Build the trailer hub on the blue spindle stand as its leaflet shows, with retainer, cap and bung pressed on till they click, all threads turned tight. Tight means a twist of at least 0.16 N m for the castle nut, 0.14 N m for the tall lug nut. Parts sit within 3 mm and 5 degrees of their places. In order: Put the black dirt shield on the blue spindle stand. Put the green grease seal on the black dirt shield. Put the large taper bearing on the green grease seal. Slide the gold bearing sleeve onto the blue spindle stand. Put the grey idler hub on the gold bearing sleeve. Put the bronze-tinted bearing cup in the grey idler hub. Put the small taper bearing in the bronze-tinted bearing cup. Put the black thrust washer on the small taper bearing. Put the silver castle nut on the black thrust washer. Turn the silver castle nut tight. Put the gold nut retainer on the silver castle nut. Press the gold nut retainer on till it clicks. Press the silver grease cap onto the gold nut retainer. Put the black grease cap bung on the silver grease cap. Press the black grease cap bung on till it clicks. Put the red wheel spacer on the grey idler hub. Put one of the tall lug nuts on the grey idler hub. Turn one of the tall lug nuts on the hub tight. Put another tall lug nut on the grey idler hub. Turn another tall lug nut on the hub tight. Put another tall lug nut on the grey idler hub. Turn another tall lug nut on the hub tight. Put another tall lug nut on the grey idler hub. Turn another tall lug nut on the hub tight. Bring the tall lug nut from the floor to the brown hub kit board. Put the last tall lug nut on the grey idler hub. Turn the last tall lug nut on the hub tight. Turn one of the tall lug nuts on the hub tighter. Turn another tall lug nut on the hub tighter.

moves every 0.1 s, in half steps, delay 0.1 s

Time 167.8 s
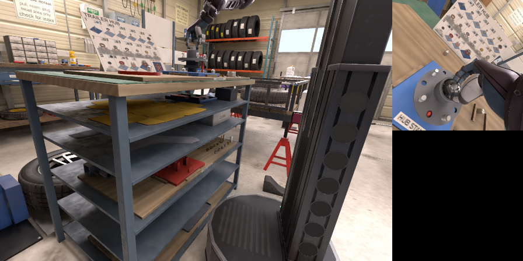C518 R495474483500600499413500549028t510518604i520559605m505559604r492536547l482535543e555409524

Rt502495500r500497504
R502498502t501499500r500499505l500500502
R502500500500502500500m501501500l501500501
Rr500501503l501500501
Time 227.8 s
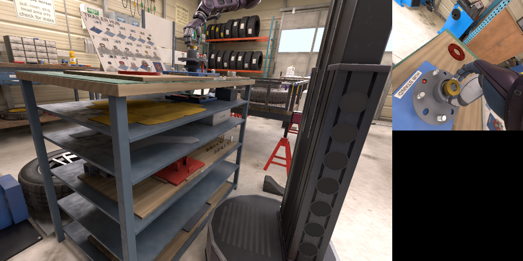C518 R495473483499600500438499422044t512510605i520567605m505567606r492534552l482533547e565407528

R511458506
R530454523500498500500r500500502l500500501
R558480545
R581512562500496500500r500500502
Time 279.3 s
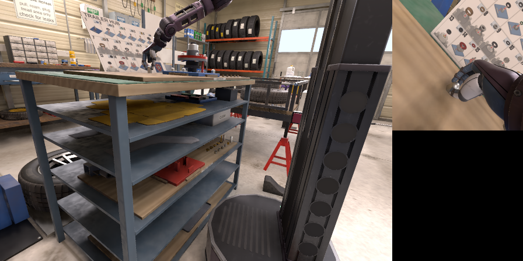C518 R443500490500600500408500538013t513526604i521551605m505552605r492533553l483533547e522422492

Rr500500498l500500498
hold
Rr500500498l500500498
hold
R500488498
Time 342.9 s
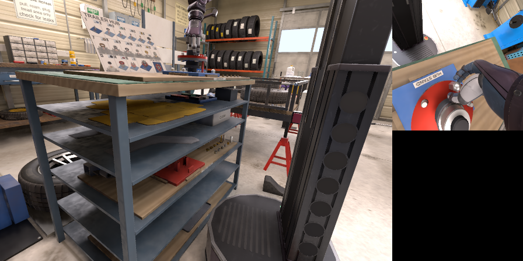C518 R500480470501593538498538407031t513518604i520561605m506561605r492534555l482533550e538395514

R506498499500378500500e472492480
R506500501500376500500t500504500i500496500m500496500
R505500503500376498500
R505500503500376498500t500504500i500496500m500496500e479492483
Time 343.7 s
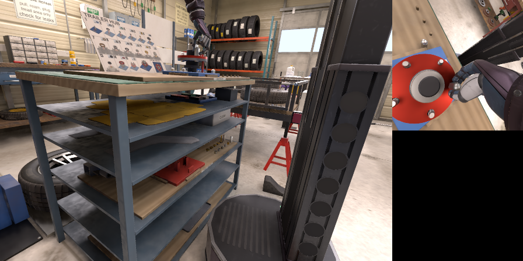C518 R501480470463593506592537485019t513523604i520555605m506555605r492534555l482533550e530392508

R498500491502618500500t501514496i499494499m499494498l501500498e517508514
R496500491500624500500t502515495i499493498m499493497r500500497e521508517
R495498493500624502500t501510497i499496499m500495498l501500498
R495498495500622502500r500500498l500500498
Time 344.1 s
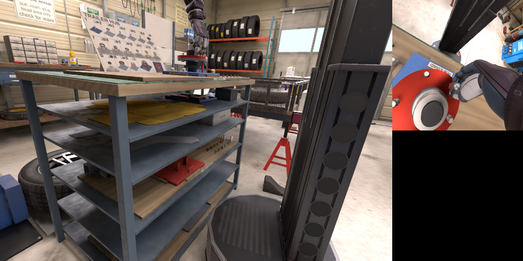C518 R501480470477593530558537428016t513525604i520554605m505555605r492534553l483533548e532394510

R493498494500624500500r500500498l500500498
R493498496500624500500t501511497i499495499m500493498r500500498l500500498e525504518
R492498498500624500500r500500498e525504518
R494498501502622502500t500506499i500497499m500497499r500500499e527510516
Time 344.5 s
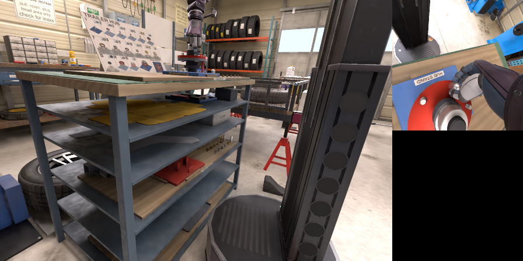C518 R500480470506593537488538408017t513525604i520554605m505555605r492534550l482533545e537395513

R494500501502622500500t499500500i500499500m500500499r500500501l500500501
R496498501500576500500t500498500i500502500m500502500
R500500498500492500500t500496500i499504500m500504500
R505500495500416500500t500496500i500504500m500505501
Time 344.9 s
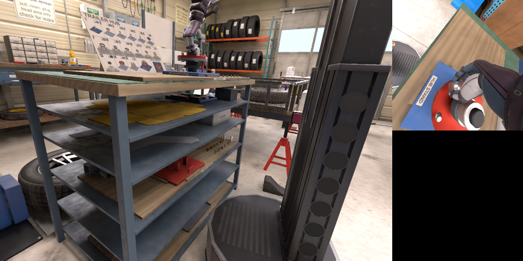C518 R500480470526593527437538432020t513523604i520556605m505556605r492533551l482533546e542397516

R508500493500384500500i500503500m500503500e468478485
R508498493500378500500r500500501
R509498498500378500500t500498500i500501500m500501500r500500502l500500501
R508500500500376500500t500498500i500501500r500501503
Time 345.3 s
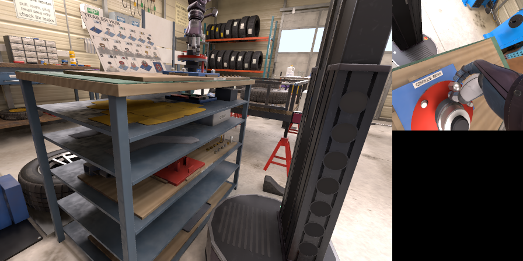C518 R500480470501593538497538407027t513520604i520560605m505560605r492533552l482533546e538394513

R508500502500376500500t500498500i500501500l500500501
R506498501500376500500t500505500i500495500m500495500r500500503l500500503e474494480
R506498501500376498500t500505500i500495500m500495500
R503498503500378498500i500495500m500495500e474488480
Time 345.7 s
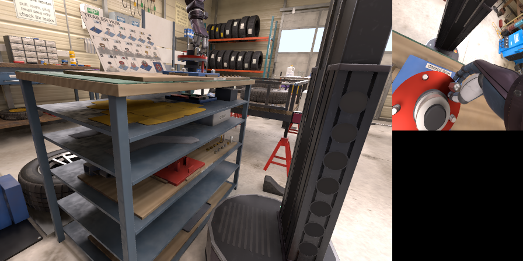C518 R501480470473593527565538434025t513521604i520558605m505558605r492534555l482533549e533394510

R503500503500376500500t500501500i500499500m500499500
R502500500500426500500t500506498i500498499m500498499r500500499
R500500498502512500500t501512497i499495499m500495498r500500497l501500498
R499498494502588500500t501512497i499494499m500495498e512504511
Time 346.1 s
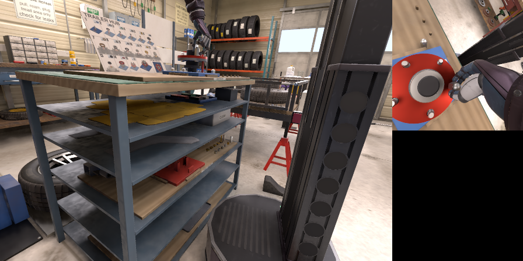C518 R501480470463593506592537485019t513524604i520555605m505555605r492534555l482533550e530392507

R500498492500622500500t501511497i499494498m500495498r500500497
R498498491500628502500t502513496i499493498m500493498l500500498
R497498493500630500500t502515495i499492497m500492497r500500498e524506520
R495498495500630500500i499493498m499491497r500500498l500500498
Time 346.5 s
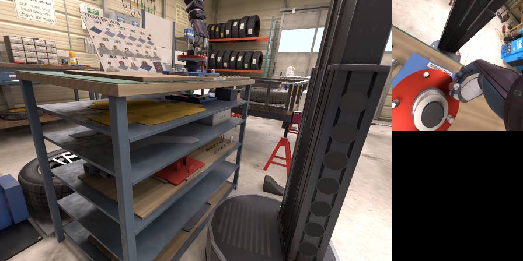C518 R501480470478593530556537426017t512525604i519554605m505555605r492534552l482533547e533393510

R495498495500628502500t503515495r499500498l500501498
R495498497502628502500t502508498i500497499m500495498r500500499l500500499
R497500497502628500500t501500500i500501500m501501500r500500501l500500501
R498498498500604500500t503497500i500503500m501504500e520506512
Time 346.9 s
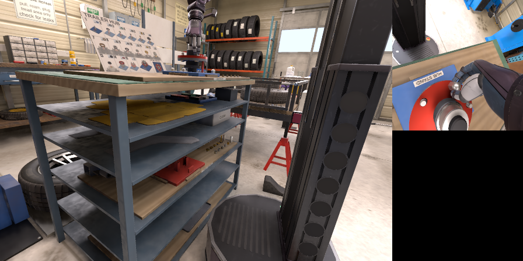C518 R500480470507593537483538409015t508526603i520553605m505554604r492533550l482533545e537394513

R501498496500560502500t504495500i499505500m500506500
Rt502496500m500505500
Ri500503500r500500501l500500501
Rt501497501i500503501r500500502
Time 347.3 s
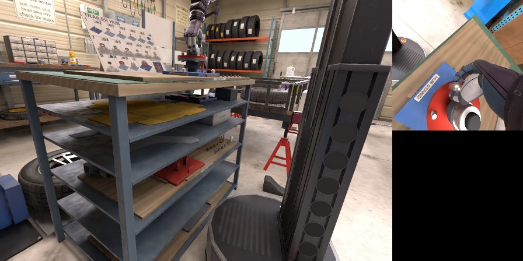C518 R501480469520593532451537421026t511520604i519558605m506560604r492533551l482533546e540395515

R500498498m500501501l500499502
R502480498r500500502
R502458498t501499500i501501500l500500501
R500438498r500500502l501500501
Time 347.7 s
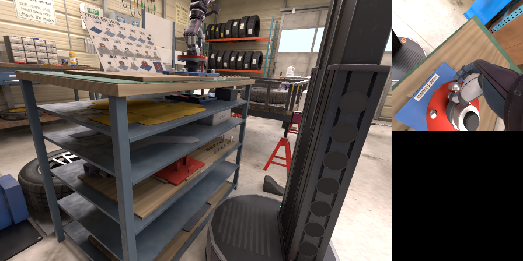C518 R501478470520593532451537421030t512518604i519561606m506561605r492533554l482532548e540395515

R500432498
R500436498l500500501
R501448496
R501468496
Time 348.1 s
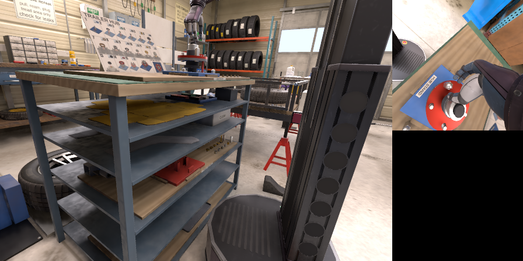C518 R501466470519593532451537421031t513517604i520561605m506561605r492533555l482532549e542389518

R501486496
hold
hold
hold
R499474506500502500500t500501500i500499500m500499500
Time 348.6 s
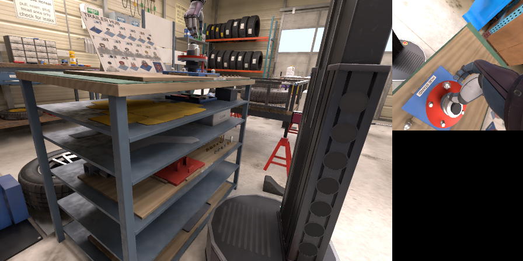C518 R501463469520593532451537421031t513517604i520561605m506561605r492533555l482533550e543387519

R494452519498508502500
R484462548492518507500
R476496575488528510500e551496527
R472526594485534511500e550508523
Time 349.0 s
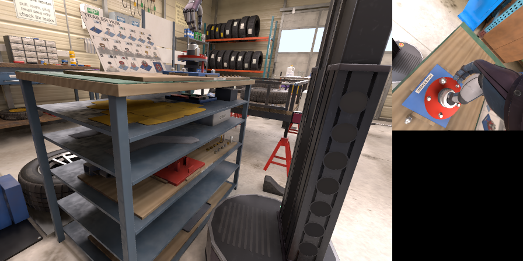C518 R498458475520594527445534424030t513518604i520561605m506560605r492533555l482533550e546384521

R468534600485536511500
R468536600487538514500
R469536598488538516500
R471538598490536516500
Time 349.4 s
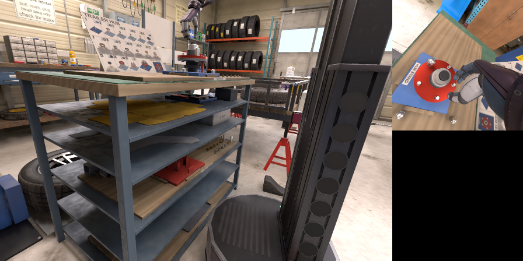C518 R492465496516598512424520439029t513518604i520560605m506560605r492533555l482533550e557387526

R469538596490536518500
R469538596492536519500
R470542594492536519500
R473554588494534517500
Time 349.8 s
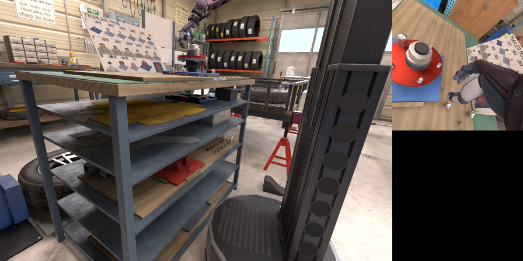C518 R486471512508600504411509455029t513518604i520560605m506560605r492533555l482533550e559391526

R475570577495530515500
R486578546498518510500
R494574517
R500550498
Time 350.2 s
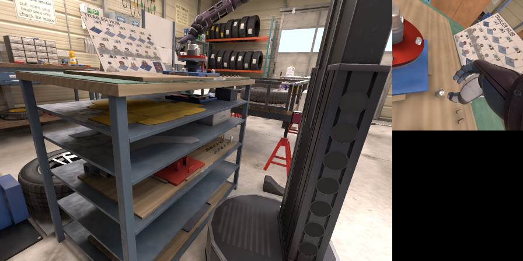C518 R482484525501600500405501470029t513518604i520560605m506560605r492533555l482533550e558403521

hold
hold
hold
hold
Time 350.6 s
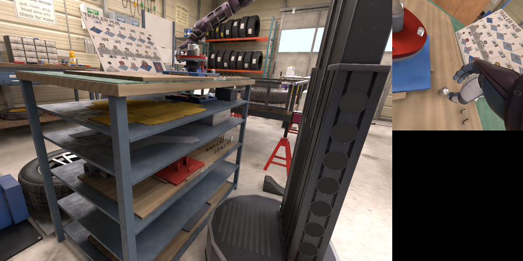C518 R482489525500600500405500470029t513518604i520560605m506560605r492533555l482533550e556408518

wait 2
R498498498
hold
R499496496
hold
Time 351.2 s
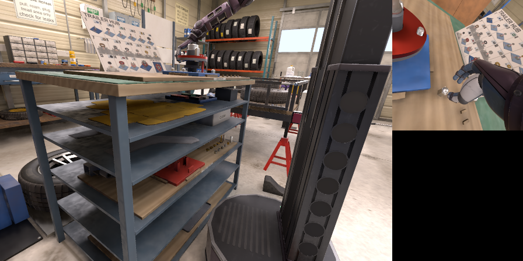C518 R482489525500600500405500470029t513518604i520560605m506560605r492533555l482533550e556408518

hold
hold
R502522498500502500500
R504544499
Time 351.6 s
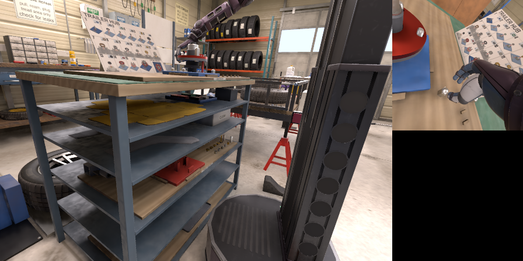C518 R482489525500600500405500470029t513518604i520560605m506560605r492533555l482533550e556408518

R504560499500502500500
R502556498
R503538497
hold
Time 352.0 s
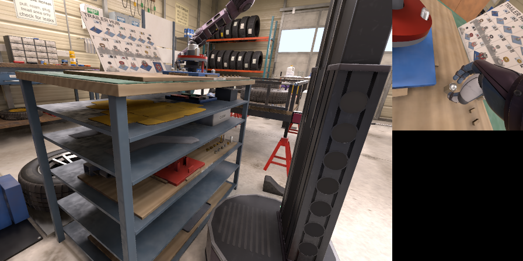C518 R482499525500600500404500471029t513518604i520560605m506560605r492533555l482533550e553416512

hold
Rt500504500i500495500m500495500
hold
Rt500504500i500494500m500494500
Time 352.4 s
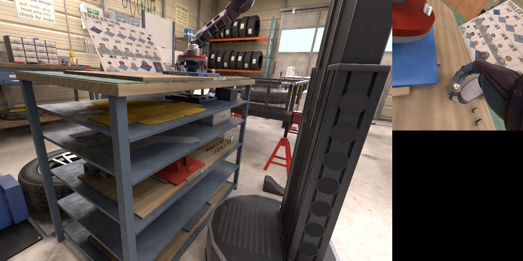C518 R483500525500600500404500471025t513520604i520558605m506558606r492533555l482533550e552417510

Rt500504500i500494500m500494500
Rt500504500i500494500m500494500
R500498498t500504500i500494500m500494500
Rt500503499i499498499m500498499
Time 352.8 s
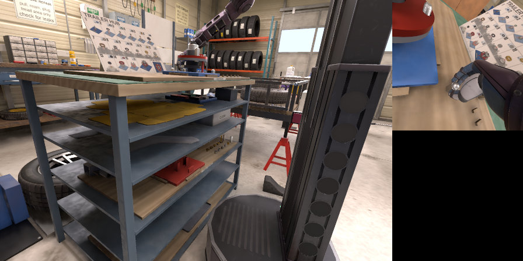C518 R483500525500600500404500471016t513523605i521552606m506552606r492533555l482533550e552417511

Rt501511497i498495498m499496497r500501498l500501499
Rt501517494i498493497m499493496r500500497l501500498
Rt502518494i499492497l501500498
Rt502512497m500496499r500500498l501500498
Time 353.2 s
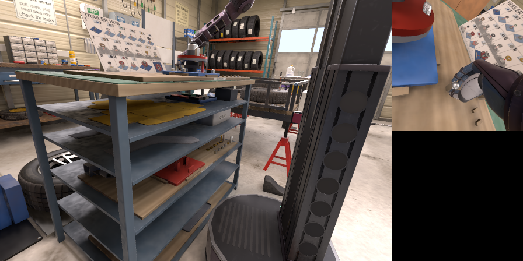C518 R483500525500600500404500471012t512526604i520552606m505550604r492534553l482533548e552417510

Rt502510497r500500498l500500498
Rr500500498l500500498
Rt502511497r499500498l500500498
hold
